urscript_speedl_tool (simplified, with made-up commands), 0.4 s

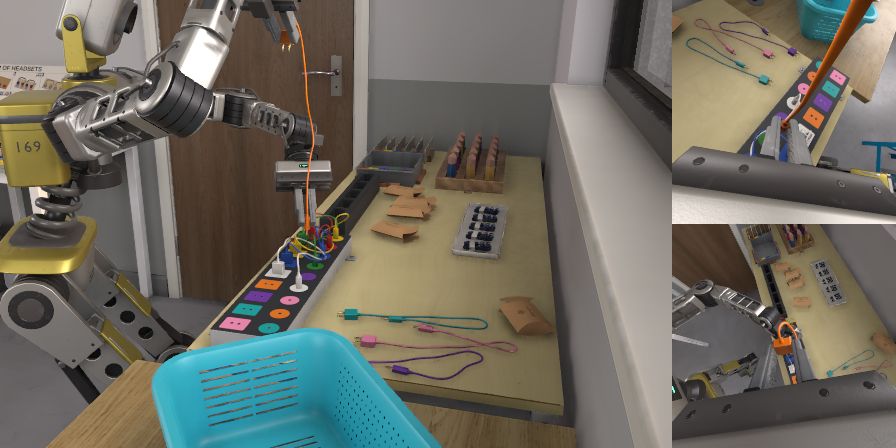R -89 81 1192, 24 77 59, 93 0 -37, 22. L -57 431 1214, 10 71 -70, -98 -3 -17, 11. Base. Camera 1320, 0 34 94, 100 0 0

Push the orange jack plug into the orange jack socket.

right: speedl(in_tool([-0.001, -0.001, -0.001, 0.00, 0.00, 0.00]), a=5)
right: rq_move(255)
left: speedl(in_tool([0.000, 0.000, 0.000, 0.00, 0.00, 0.00]), a=5)
left: rq_move(255)
set_base([0.169, -0.018, -0.564])
